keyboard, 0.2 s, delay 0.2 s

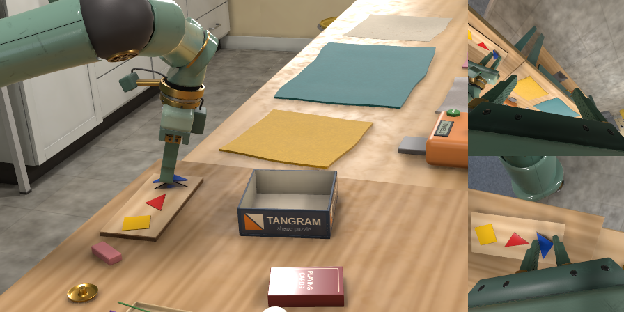R -149 526 1150, -26 96 -1, -3 0 100, 27. L -317 303 1351, 33 94 8, -23 0 97, 110. Camera 558, -3 40 91, 100 8 0

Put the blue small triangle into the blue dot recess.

R> a1 f2 x2
